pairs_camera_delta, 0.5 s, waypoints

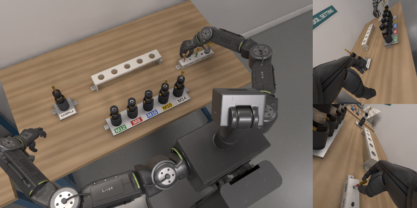R 158 -262 1494, -4 45 89, -100 -4 -3, 5, tips 13 27 104, 13 53 104, 5 36 61, -8 34 54, -18 33 49. L -477 158 1110, -5 45 89, -28 85 -45, 51, tips 13 -8 105, 20 -71 105, 5 -71 106, -8 -34 56, -18 -33 50. Base. Camera 1284, 5 -45 -89

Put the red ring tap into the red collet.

R: position x=+0 y=+0 z=+1 grip=-2 thumb thumb_x=+0 thumb_y=+1 thumb_z=+0 index index_x=+0 index_y=-2 index_z=+1 middle middle_x=+0 middle_y=+0 middle_z=+2 ring ring_x=+0 ring_y=+0 ring_z=+1 little little_x=+0 little_y=-1 little_z=+0 | L: position x=+0 y=+0 z=+0 grip=+1 thumb thumb_x=+0 thumb_y=+0 thumb_z=+0 index index_x=+0 index_y=+0 index_z=+0 middle middle_x=+0 middle_y=+0 middle_z=+0 ring ring_x=+0 ring_y=+0 ring_z=+0 little little_x=+0 little_y=+0 little_z=-1 | base forward=+0 left=+0 turn_left=+0.0
